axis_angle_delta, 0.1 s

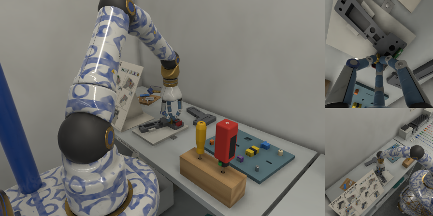R 503 237 857, -1 1 -100, 100 4 -1, 6, tips 0 -14 147, 8 5 146, -7 6 147. Base. Camera -70 -424 1303, 57 71 -42, 77 -64 -5

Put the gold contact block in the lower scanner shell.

position: 0.0 0.0 0.4; gripper: 0.0; thumb: 0.0 0.1 -0.1; index: -0.1 -0.4 -0.1; middle: 0.1 -0.4 -0.1
